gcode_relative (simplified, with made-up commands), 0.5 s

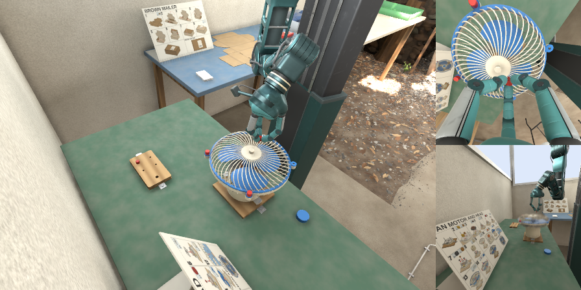R 199 174 1025, 1 0 -100, -98 -21 -1, 8, tips 0 -11 152, 12 7 152, -11 6 152. Base. Camera 531 593 1479, -31 -65 -69, -92 39 5

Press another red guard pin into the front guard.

G91 G1 X-74.3 Y62.0 Z-27.3 A0.0 B0.2 C8.9 S0.0
